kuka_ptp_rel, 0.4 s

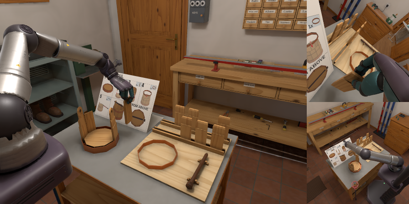R joints -50 69 -52 70 12 65 99, 616 114 212, 1 -2 -100, 9 -100 2, 4, tips 15 38 124, 23 57 125, 7 57 125, -10 42 56, -22 41 51. Torso joints 842. Base. Camera -75 -509 669, 74 49 -46, 54 -84 -3

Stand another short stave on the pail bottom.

PTP_REL {A1 3.48, A2 6.64, A3 2.28, A4 -18.68, A5 9.61, A6 25.13, A7 27.11}
GRIP(0.0)
